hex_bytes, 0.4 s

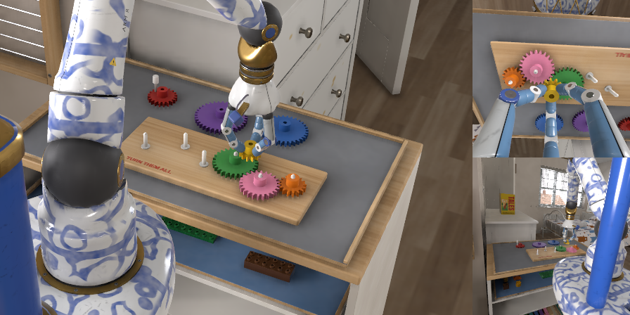R 71 864 1176, 0 100 1, -61 0 79, 17, tips 0 -17 145, 15 8 146, -14 7 145. Base. Camera 963, 3 61 80, 100 -5 0

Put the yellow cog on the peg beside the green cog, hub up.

A17B4483B80681A867FC88007F680C8017FF80D7F680C818800800800
